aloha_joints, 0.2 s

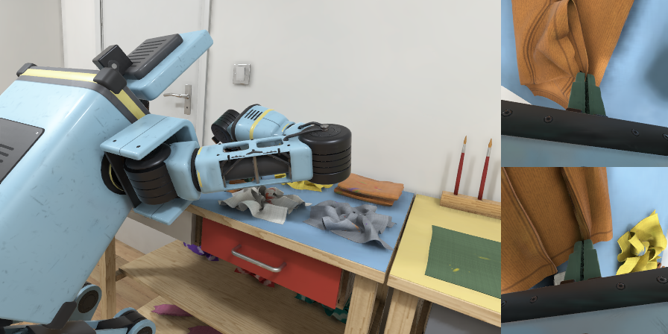R joints -21 116 80 142 71 -82 -10, 495 -247 806, 61 0 -79, 79 0 61, 2. L joints 153 27 -84 136 91 -95 19, 413 78 815, 42 0 -91, -91 -1 -42, 2. Torso joints 158. Base. Camera -298 -696 1058, 85 47 -23, 50 -86 9
[2.678, 0.475, -1.466, 2.375, 1.592, -1.662, 0.339, 0.02, -0.374, 2.019, 1.398, 2.482, 1.242, -1.432, -0.176, 0.01, 0.158, 0.000, 0.000, 0.000]

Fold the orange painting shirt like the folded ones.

[2.676, 0.475, -1.468, 2.375, 1.591, -1.661, 0.339, 0.05, -0.378, 2.018, 1.399, 2.483, 1.240, -1.434, -0.176, 0.00, 0.159, 0.000, 0.000, 0.000]
